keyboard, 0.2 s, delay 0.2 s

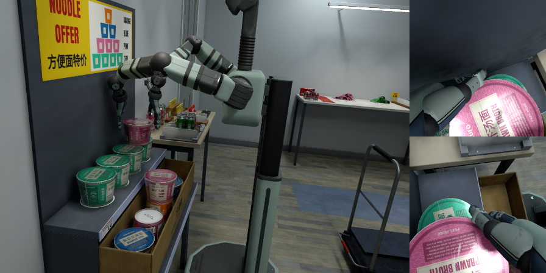R -276 352 1409, -71 68 -17, 59 71 38, 36, tips 58 74 73, 28 118 84, 5 127 88, -19 119 84. L -318 338 1380, 66 54 52, 65 -75 -5, 34, tips 58 -74 73, 28 -116 87, 4 -125 91, -19 -120 84. Base. Camera 773, 2 29 96, 100 -7 0

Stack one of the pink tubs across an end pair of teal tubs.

R> x1
